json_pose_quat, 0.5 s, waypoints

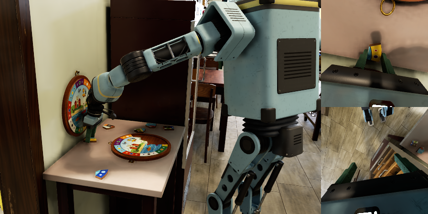R 286 -89 330, 0 0 -100, 0 100 0, 110. L 412 631 16, 14 15 -98, -72 69 0, 38. Base. Camera -816 1038 569, 80 -52 -30, -53 -85 4
{"right": {"position": [0.286, -0.089, 0.330], "rotation": [0.000, 0.000, 1.000, 0.000], "gripper": 0.110}, "left": {"position": [0.412, 0.631, 0.016], "rotation": [0.095, -0.390, 0.915, 0.041], "gripper": 0.038}, "base": [0.000, 0.000, 0.000]}

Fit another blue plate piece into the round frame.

{"left": {"position": [0.413, 0.620, 0.041], "rotation": [0.098, -0.334, 0.937, 0.035], "gripper": 0.036}}
